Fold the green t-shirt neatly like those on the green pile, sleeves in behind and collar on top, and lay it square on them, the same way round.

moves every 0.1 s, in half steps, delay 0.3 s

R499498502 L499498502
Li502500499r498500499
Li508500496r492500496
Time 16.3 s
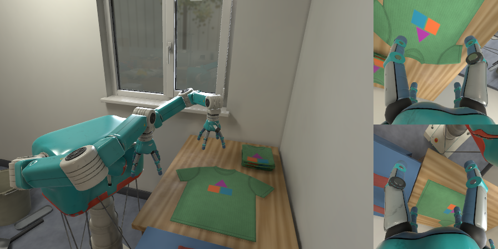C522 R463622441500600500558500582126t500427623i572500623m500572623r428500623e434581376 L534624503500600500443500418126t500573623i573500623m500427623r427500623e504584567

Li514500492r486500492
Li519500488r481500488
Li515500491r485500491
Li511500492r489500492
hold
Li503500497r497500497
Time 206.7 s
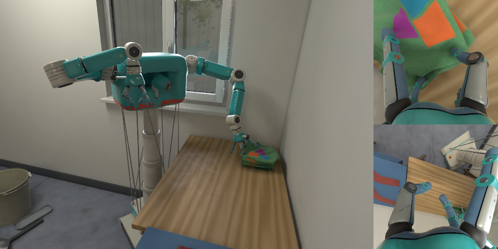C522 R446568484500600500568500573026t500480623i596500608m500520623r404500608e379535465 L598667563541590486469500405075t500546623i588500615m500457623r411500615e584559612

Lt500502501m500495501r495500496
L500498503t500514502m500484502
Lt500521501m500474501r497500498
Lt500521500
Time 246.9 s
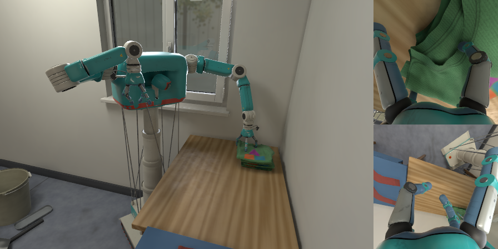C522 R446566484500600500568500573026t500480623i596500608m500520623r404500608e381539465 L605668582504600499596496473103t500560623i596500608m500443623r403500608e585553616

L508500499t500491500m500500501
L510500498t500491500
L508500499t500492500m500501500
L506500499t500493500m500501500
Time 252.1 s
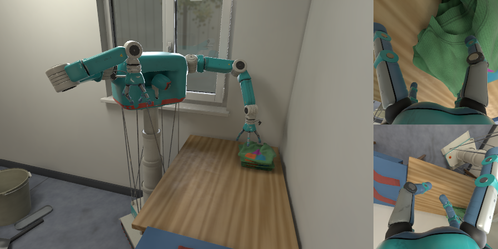C522 R446566484500600500568500573026t500480623i596500608m500520623r404500608e381539465 L607658581504600499596496473126t500573623i596500609m500427623r409500613e586545619

L540486489
L543492489
L544496487
L540496486
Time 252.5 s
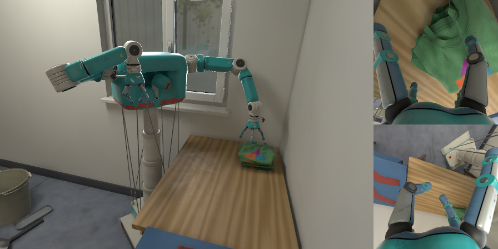C522 R446566484500600500568500573026t500480623i596500608m500520623r404500608e381539465 L613652579504600499596496473126t500573623i596500609m500427623r409500613e586543620

L533496491
L522496495
L514498499
L507498501
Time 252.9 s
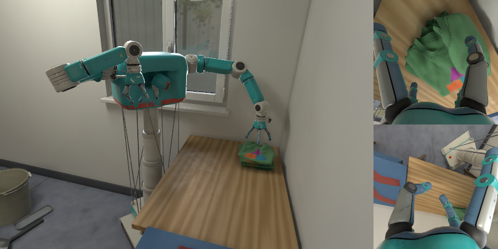C522 R446566484500600500568500573026t500480623i596500608m500520623r404500608e381539465 L623652576504600499596496473126t500573623i596500609m500427623r409500613e586549616

hold
hold
hold
L502498501500500497500
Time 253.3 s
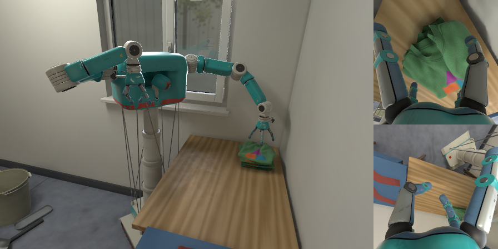C522 R446566484500600500568500573026t500480623i596500608m500520623r404500608e381539465 L626652576504600499596496473126t500573623i596500609m500427623r409500613e585550615

L504500501497500495500
L506504502496500492500
L508506506496500489500
L509508505495500488500
L509512505495500488500
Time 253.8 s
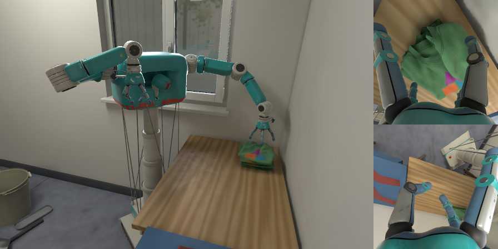C522 R446566484500600501568500573026t500480623i596500608m500520623r404500608e381539465 L627652576507600498596493473126t500573623i596500609m500427623r409500613e585550615

L505516504496500489500
L503518503496500489500
L502518501495502491500
L500520503498502493500e497508487
